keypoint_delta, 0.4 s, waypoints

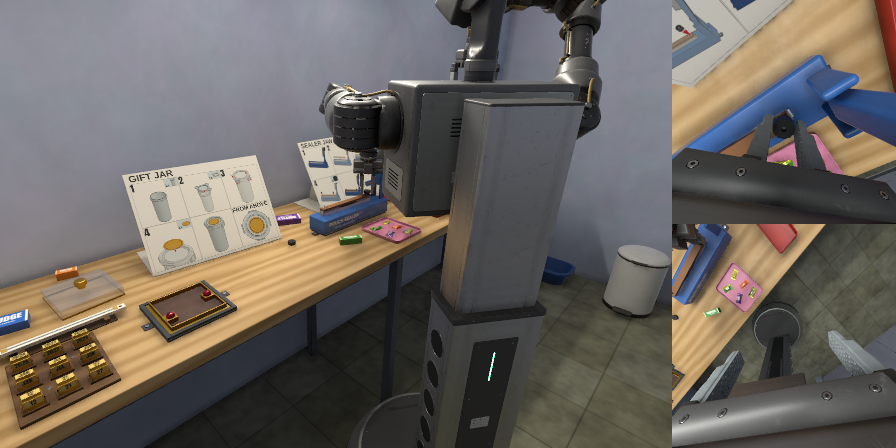R 406 85 1203, 0 100 0, 98 0 18, 110. L 124 460 1426, 0 100 0, 100 0 -5, 28. Base. Camera 563, 0 39 92, 100 -1 0

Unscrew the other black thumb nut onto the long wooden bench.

R499500500 L500499500484501453514501548 B500500500
